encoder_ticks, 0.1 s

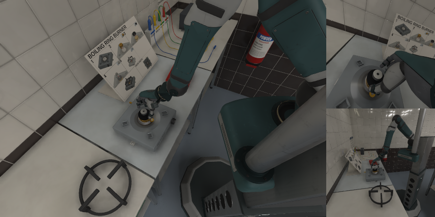R joints -65 41 126 -29 31, 247 473 112, -22 26 -94, 76 65 0, 43, tips 15 7 124, 15 87 126, 6 43 74. Torso joints 776. Base. Camera -167 387 705, 58 0 -81, -4 -100 -3
1309,2520,3477,1722,2405,43,15,7,124,15,87,126,6,43,74,776,0,0,2048

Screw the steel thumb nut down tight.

1305,2513,3455,1780,2310,43,15,7,124,15,88,126,6,43,74,776,0,0,2048
